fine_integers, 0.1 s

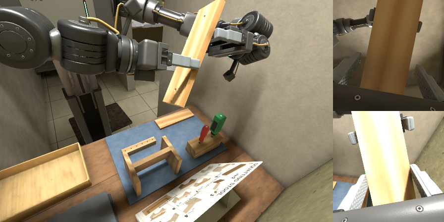R 603 158 557, 22 94 -26, 86 -7 51, 74. L 585 232 602, -20 -96 21, 86 -6 51, 94. Base. Camera 850 -86 723, -56 48 -68, 58 81 9
60295,15842,55664,-12794,-17661,-15446,7441,58452,23157,60160,13127,5734,-10244,9423,0,0,0

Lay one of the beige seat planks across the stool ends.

60276,15846,55744,-12773,-17656,-15462,6470,58862,25831,59067,13324,5853,-10205,9423,-8,0,0
